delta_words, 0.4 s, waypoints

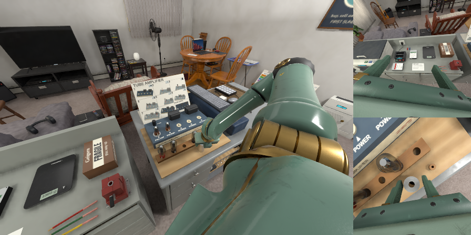R 144 539 409, -2 94 34, 100 0 6, 51. L -504 47 -218, -51 55 66, 86 32 40, 110. Base. Head -50 40. Camera 606, 0 64 77, 100 0 0

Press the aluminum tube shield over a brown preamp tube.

R down 8 away 3 tipaway 0 L right 0 B500500500
